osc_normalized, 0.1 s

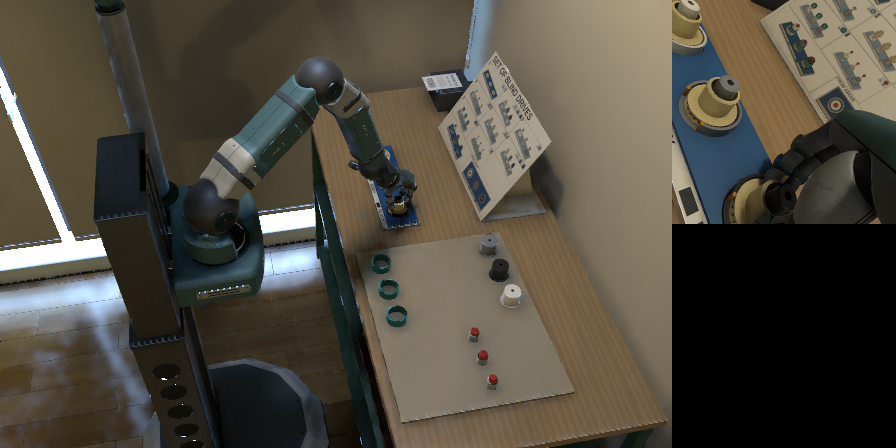R 548 282 49, 0 0 -100, 88 47 0, 26, tips 15 24 124, 25 65 126, 6 66 125. Base. Camera 120 -1072 1434, 13 68 -72, 98 -20 -1

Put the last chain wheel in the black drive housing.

[0.000, 0.000, 0.011, 0.000, 0.000, 0.000, 0.42, -0.002, -0.023, 0.001, 0.001, 0.017, 0.001, 0.000, 0.014, 0.001, 0.000, 0.000, 0.000]
